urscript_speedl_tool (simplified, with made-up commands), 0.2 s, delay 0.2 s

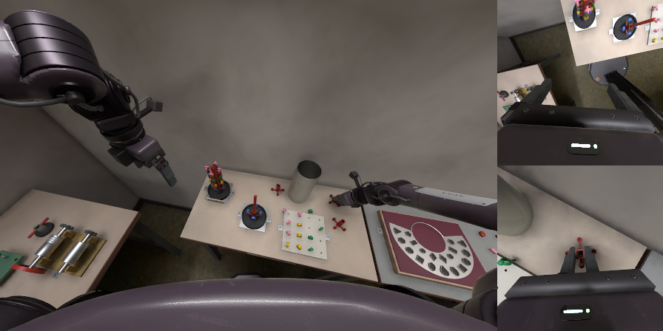R 426 719 374, -17 90 40, 93 0 37, 17. L -247 351 259, 0 100 0, 87 0 -48, 110. Base. Camera 755, 0 78 62, 100 0 0

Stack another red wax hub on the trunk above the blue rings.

right: speedl(in_tool([0.030, -0.039, -0.058, 0.03, -0.03, -0.12]), a=5)
right: rq_move(220)
left: speedl(in_tool([0.000, 0.000, 0.000, 0.00, 0.00, 0.00]), a=5)
left: rq_move(0)
set_base([0.000, 0.000, 0.00])
